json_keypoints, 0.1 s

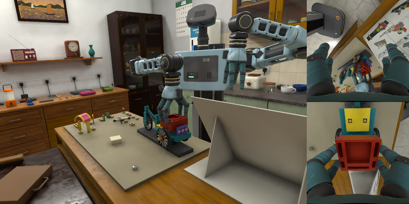R 514 -4 152, 0 0 -100, -87 49 0, 79, tips 19 -47 131, 19 49 131, -19 49 131, -19 -47 131. L 415 209 280, 3 -8 -100, 95 30 0, 112, tips 19 66 131, 19 -66 131, -19 -66 131, -19 66 131. Base. Camera 1230 300 404, -85 -47 -23, -47 88 -6
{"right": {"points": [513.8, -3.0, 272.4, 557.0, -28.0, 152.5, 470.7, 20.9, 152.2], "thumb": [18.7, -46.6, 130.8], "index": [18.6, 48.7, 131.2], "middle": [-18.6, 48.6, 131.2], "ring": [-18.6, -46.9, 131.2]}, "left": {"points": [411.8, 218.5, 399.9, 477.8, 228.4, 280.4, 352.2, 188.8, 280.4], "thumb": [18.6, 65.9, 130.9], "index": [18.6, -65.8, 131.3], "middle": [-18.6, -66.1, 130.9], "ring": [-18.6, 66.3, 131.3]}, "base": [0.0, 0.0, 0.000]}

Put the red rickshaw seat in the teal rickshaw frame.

{"right": {"points": [513.7, -4.4, 272.7, 550.5, -25.7, 152.9, 477.1, 16.0, 152.6], "thumb": [18.7, -29.4, 130.0], "index": [18.6, 20.7, 129.0], "middle": [-18.6, 20.7, 129.1], "ring": [-18.6, -19.5, 128.8]}, "left": {"points": [411.9, 218.5, 399.9, 477.9, 228.6, 280.4, 352.3, 189.0, 280.3], "thumb": [18.6, 66.0, 130.8], "index": [18.6, -65.9, 131.2], "middle": [-18.6, -66.2, 130.7], "ring": [-18.6, 66.4, 131.3]}}
